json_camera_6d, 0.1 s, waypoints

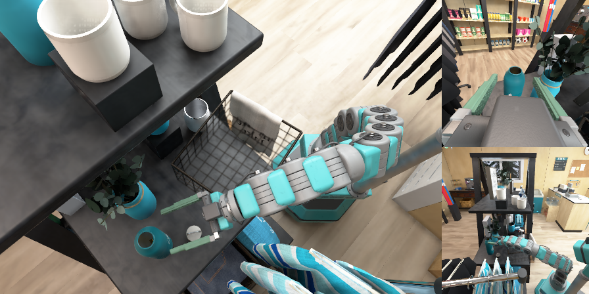R -113 191 664, -90 39 19, -30 -88 36, 80. Camera 916, 2 -39 -92
{"arm": {"position": [-0.113, 0.191, 0.664], "rotation": [-0.307, -0.272, -0.912, -0.304, -0.880, 0.365], "gripper": 0.080}}

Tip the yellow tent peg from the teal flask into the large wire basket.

{"arm": {"position": [-0.144, 0.212, 0.687], "rotation": [-0.306, -0.272, -0.912, -0.304, -0.880, 0.364], "gripper": 0.080}}
